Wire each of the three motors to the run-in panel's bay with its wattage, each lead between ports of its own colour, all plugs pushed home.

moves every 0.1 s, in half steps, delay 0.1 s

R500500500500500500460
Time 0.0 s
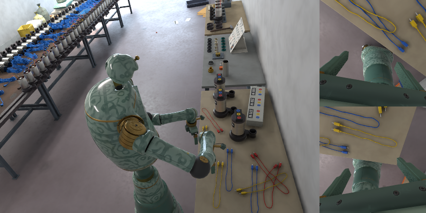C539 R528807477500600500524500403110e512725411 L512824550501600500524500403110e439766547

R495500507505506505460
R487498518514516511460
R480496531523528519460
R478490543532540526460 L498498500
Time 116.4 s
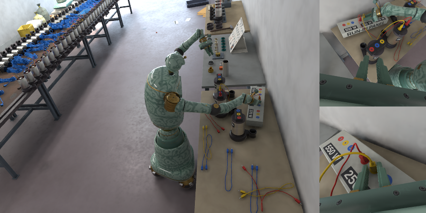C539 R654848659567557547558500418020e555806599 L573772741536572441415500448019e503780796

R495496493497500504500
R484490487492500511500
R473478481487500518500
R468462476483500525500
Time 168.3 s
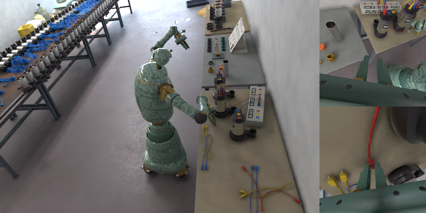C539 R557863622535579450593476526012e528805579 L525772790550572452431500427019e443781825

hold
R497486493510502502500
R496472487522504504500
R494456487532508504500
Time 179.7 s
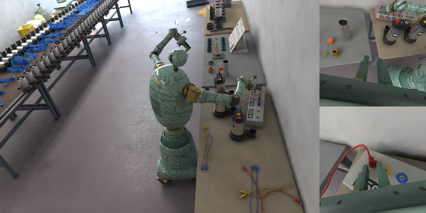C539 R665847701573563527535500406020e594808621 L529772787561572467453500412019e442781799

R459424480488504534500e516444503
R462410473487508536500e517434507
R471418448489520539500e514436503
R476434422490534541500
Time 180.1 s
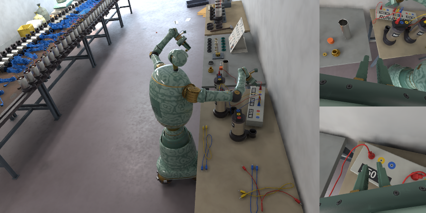C539 R657832697556581519532500405020e597798621 L529772787561572467453500412019e442781799

R480446409493542539500
R483456407495546538500
R482466409499548538500
R479472415501546539500
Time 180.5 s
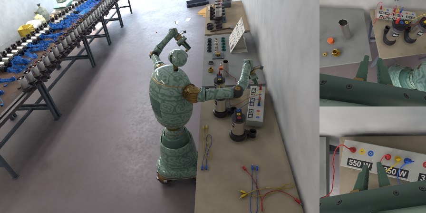C539 R653820679534594502504501400020e599787617 L529772786561572467452500412019e442781799

R480476423504542535500
R482480436506536532500
R486486453506528523500
R490490468503520517500
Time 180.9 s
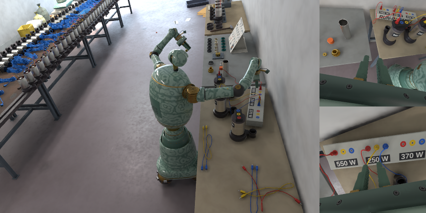C539 R649815663509600498474501403020e599780611 L529772786561572467453500412019e442781799

R495494483502510509500
hold
hold
hold
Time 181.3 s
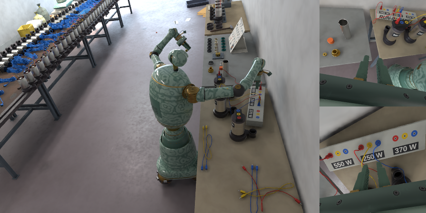C539 R648813659501600500465501406020e598778608 L529772786561572467453500412019e442781799

hold
hold
B495503497
B487508491
B478513485
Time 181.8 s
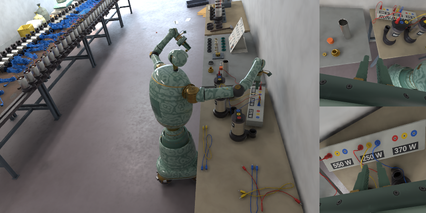C539 R647814658501600500465500406020e597778608 L529772786561572466452500412019e441781799

B469518479
B462522474
B457526470
B454528468
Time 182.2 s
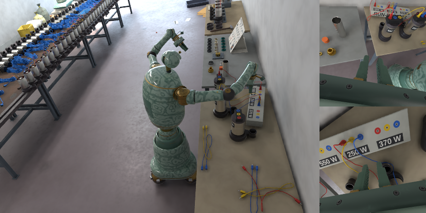C539 R629814646501600500458500409020e580778601 L521772782558572462446500416019e435781801

B452530467
B451530467
B454528468
B457526470
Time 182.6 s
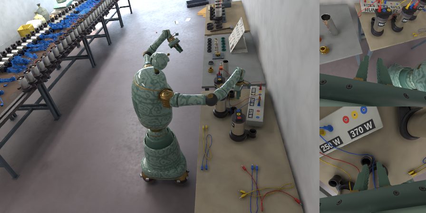C539 R603813632501600500450501414020e550778592 L508772778554572457438500421019e425781805

B462523474
R500500500 B469519479
B477514484
B486508490
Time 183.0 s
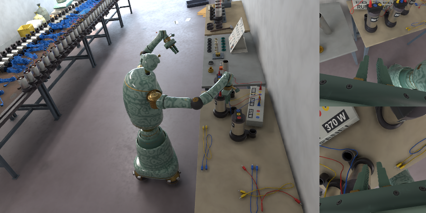C539 R581813623501600500443501418020e521778586 L498772776551572453432500427019e417781810

R502502498500500502500 B494503496
R502502498
hold
hold
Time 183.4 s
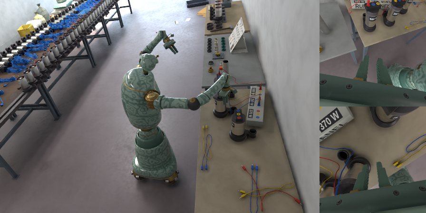C539 R580814622500600500442500418020e519778586 L498772776551572452432500427019e416781810

hold
hold
hold
R487510495504508503500
R474522489507516507500
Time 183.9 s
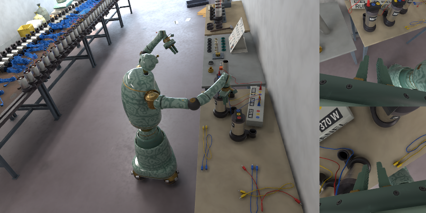C539 R579814622500600500442500418020e519778586 L498772776551572452432500427019e416781810

R461534482510526512500
R453542479512532514500
R443550477515540515500
R437556476521544516500
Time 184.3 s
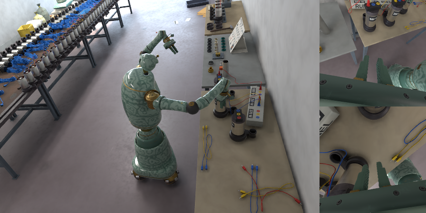C539 R572821619494600507429500430020e515781577 L498772776551572452432500427019e416781810

R434560473523546517500
R436560474524546515500
R438558474524546511500
R438558474527546509500
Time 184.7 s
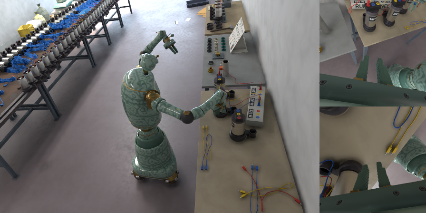C539 R558833614488596526410500457020e503787562 L498772776551572452432500427019e416781810

R440558473527546507500
R444556473526544505500
R449550476524540502500
R457542480520534500500
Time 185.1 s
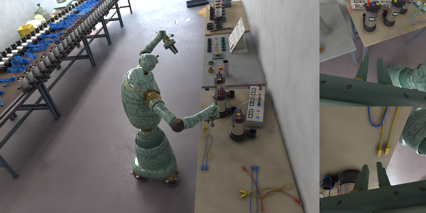C539 R546846608495588546400500490020e485789547 L498772776551572452432500427019e416781810

R468532484514526499500
R480520488510516500500
R489510494506508499500
hold
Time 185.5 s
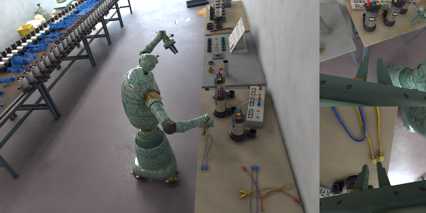C539 R539853605506583556401500510020e474785542 L497772776551572452432500427019e416781810

hold
hold
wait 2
R500500502
hold
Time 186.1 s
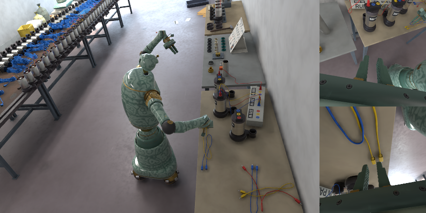C539 R538854605507582557401500511020e473785542 L498772776551572452432500427019e416781810

R500500500
hold
hold
R501508514
R505518529500502500500
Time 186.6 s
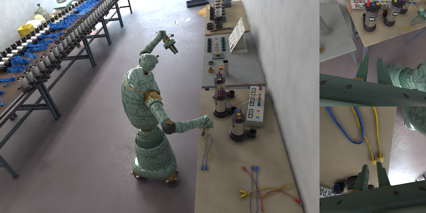C539 R538854606507582557401500511020e474785542 L497772776551572452432500427019e416781810

R506528542
R508532546500504500500
R505532538
R503530527
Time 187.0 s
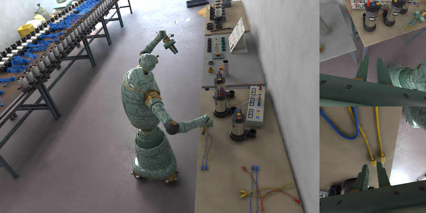C539 R540861615508582557401500513020e480790545 L498772776551572452432500427019e416781810

R501526514
R500522508
hold
hold
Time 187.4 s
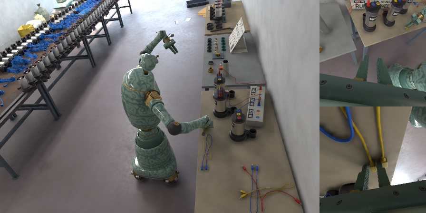C539 R540865617508582557401500514020e482793546 L497772776551572452432500427019e416781810

hold
R500502500500500500480
hold
hold
R502502500
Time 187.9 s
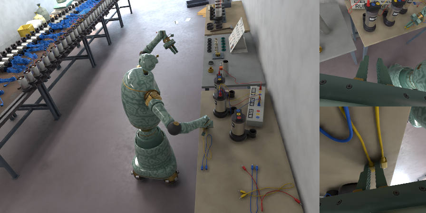C539 R540865617508582557401500513012e482793546 L497772776551572452432500427019e416781810

hold
hold
R502480502
R501456504498498500500
R497432516489488502500
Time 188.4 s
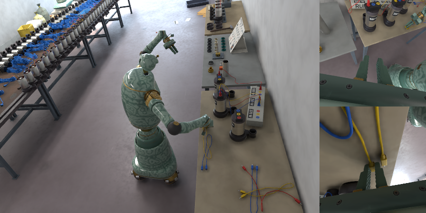C539 R540863617508582557401500513012e482792546 L498772776551572452432500427019e416781810

R492418533481478503500
R491418549471468501500
R493422558465460500500
R499426559464456497500
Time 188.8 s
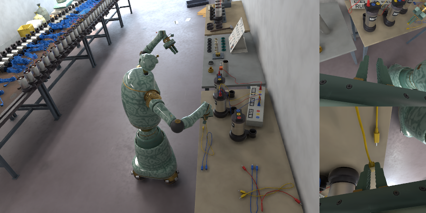C539 R539846625498590543400500495012e487791549 L497772776551572452432500427019e416781810

R505428560463456493500e593478578
R513432563463456489500
R518434564464456487500
R524436566464458483500
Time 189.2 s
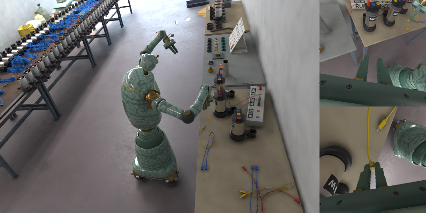C539 R541831638494599516407500463012e506787564 L498772776551572452432500427019e416781810

R530440567465460479500e556424604
R536442570468460478500e541408607
R541442573468458474500e527408609
R545444576471460472500e517432607
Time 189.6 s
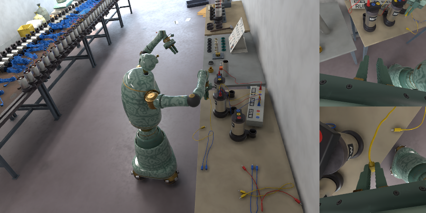C539 R549817655511599487426500433012e520767593 L497772776551572452432500427019e416781810

R551446577473462469500
R554446581476462467500
R555444586476462463500
R556442590479462461500
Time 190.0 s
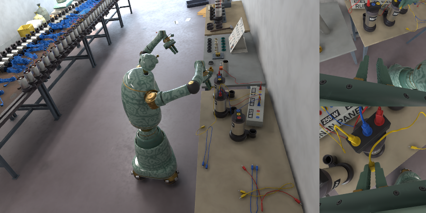C539 R559807670535590476444499417012e522760610 L498772776551572452432500427019e416781810

R556440594481462460500
R551438595483462458500
R549436595488462457500e495528570
R546454582491468462500e496536552
